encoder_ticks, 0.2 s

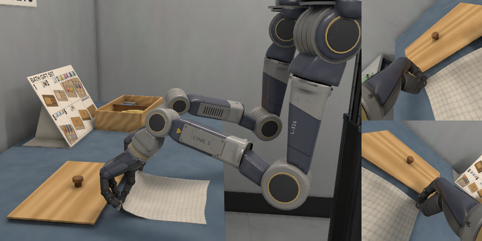R joints 14 13 -33 91 -4 -64 21, 520 -106 42, 4 4 -100, 100 2 4, 0, tips 16 32 123, 21 45 124, 6 47 125, -13 47 122, -28 49 109. L joints 12 14 -32 91 -6 -68 23, 518 113 42, 1 -1 -100, -100 -2 -1, 0, tips 15 -38 123, 22 -49 125, 6 -46 125, -13 -47 122, -27 -49 109. Torso joints 636. Base. Camera 286 958 475, 9 -96 -26, -100 -10 2
2206,2194,1673,3088,2002,1320,2288,0,16,32,123,21,45,124,6,47,125,-13,47,122,-28,49,109,2190,2209,1681,3083,1981,1275,2313,0,15,-38,123,22,-49,125,6,-46,125,-13,-47,122,-27,-49,109,636,0,0,2048

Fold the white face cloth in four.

2205,2195,1674,3092,2003,1314,2287,0,19,64,109,18,28,115,5,37,119,-13,48,122,-28,50,109,2189,2211,1681,3086,1982,1269,2314,0,20,-67,108,19,-29,115,5,-37,120,-13,-47,122,-27,-49,109,636,0,0,2048
